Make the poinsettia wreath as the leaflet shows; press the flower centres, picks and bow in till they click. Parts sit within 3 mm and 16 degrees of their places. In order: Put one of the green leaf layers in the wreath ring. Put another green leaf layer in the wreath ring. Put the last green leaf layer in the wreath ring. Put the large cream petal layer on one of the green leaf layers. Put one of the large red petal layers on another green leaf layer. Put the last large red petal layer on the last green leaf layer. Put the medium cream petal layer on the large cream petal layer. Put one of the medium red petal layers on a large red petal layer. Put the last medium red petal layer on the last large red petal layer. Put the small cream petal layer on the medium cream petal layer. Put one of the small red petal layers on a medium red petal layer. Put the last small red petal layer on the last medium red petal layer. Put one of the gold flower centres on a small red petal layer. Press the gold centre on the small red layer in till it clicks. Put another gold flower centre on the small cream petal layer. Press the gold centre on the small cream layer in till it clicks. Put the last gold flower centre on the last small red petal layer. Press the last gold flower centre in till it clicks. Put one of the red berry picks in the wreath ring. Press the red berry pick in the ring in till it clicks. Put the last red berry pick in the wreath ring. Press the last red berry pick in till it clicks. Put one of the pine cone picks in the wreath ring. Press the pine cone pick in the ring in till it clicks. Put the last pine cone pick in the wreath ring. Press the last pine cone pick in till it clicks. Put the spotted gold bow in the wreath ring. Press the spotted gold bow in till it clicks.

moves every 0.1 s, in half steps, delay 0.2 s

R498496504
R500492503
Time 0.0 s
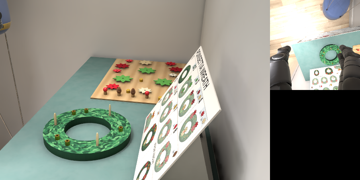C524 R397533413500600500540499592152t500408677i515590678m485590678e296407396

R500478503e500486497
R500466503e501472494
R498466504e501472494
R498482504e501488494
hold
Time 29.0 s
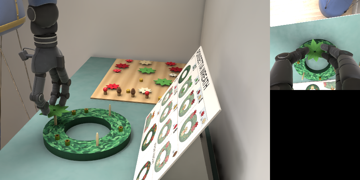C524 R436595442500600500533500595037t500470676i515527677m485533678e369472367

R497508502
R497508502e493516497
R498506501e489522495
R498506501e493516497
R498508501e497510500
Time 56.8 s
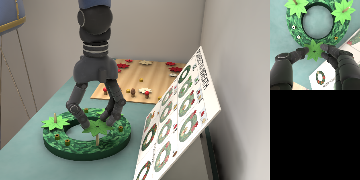C524 R472592417499600500589500546036t500469676i515526677m485531678e381474370

R498498501
R498498501
hold
hold
hold
R498498504
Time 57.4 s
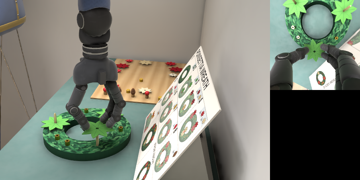C524 R472593417500600500589500545036t500469676i515526677m485531678e381475370

R496500505
R496502505
R498506504
R498508504
R498508504e503500500
R498506501
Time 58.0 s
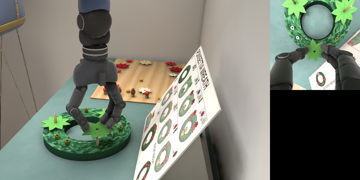C524 R472594418500600500589500545036t500469676i515526677m485531678e381475370

R498506501
R497508502
R498508501
R500506503
R500506503
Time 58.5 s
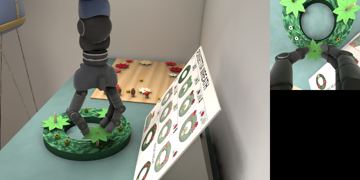C524 R472597418500600500589500545036t500469676i515526677m485531678e382476370

R498506501
R497508502
R498508504
R500506503
R498506501
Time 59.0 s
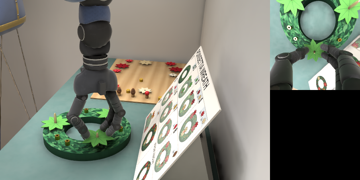C524 R472600418500600500589500545036t500469676i515526677m485531678e383477370

R497508502
R497508502
R497508502
R500506503
R500502503
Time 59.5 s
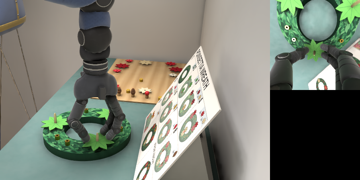C524 R472603418500600500589500545036t500469676i515526677m485531678e383478370

R498500504
R497500502
R498500501
R498502501
hold
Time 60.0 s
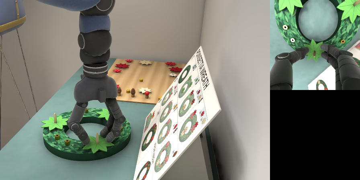C524 R472605418500600500589500545036t500469676i515526677m485531678e384478371

R498498501
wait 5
Ri500498500
Rt500504499i500501500m500495499
R498496504t500497500i500507501m500501500
Rt500492500i500512501m500506500
Rt500490500i500512501m500508500
Rt500491500m500508500
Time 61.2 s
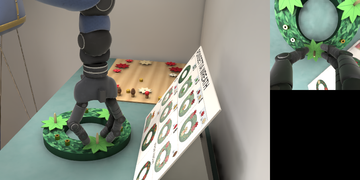C524 R472605418500600500589500545037t500469676i515527677m485531678e384478371

Rt500496500m500503500
Rt500499500
hold
R498496501
R498494501
R498484501
R498472504
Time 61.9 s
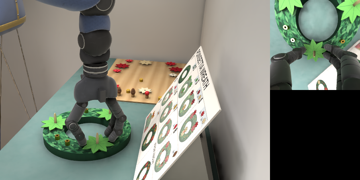C524 R472605418500600500589500545057t500459676i515538678m485539678e384478371

R500464507500498500500
R501460512500496500500
R505464531500490500500
R509472555498484501500
R514478578498478501500e552482522
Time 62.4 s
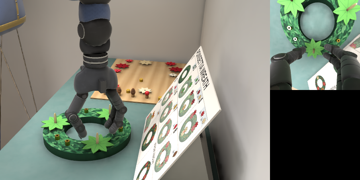C524 R473598419500600500588499547057t500459676i515538678m485539678e382477370

R518484595500474500500e566480532
R519488604500472500500
R519492607501470502500
R517494608501470502500
R517496608502470499500e574492546
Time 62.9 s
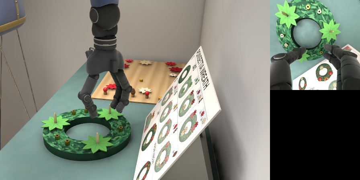C524 R477593440500600499577500564057t500459676i515539678m485539678e397472377

R518498609502470499500e575488550
R518496609500470500500e578494555
R519496607500470500500e575498558
R519498607503472500500e571498560
R519498607503472500500e569500564
